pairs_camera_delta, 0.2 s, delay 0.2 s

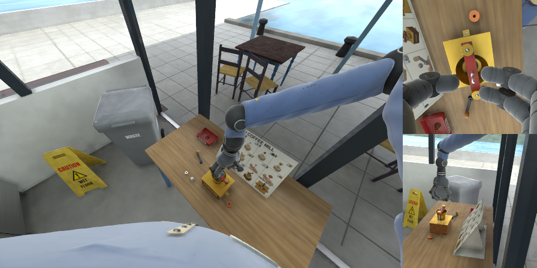R 120 188 746, -1 64 77, -87 37 -32, 27, tips 0 -26 158, 15 24 160, -15 24 160. Camera 946, 0 -64 -77

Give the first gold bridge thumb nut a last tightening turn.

position x=-38 y=-29 z=+26 rotation rx=+0.2 ry=-28.7 rz=-34.8 grip=-1 thumb thumb_x=+0 thumb_y=+0 thumb_z=+0 index index_x=+0 index_y=+0 index_z=+0 middle middle_x=+0 middle_y=+0 middle_z=+0
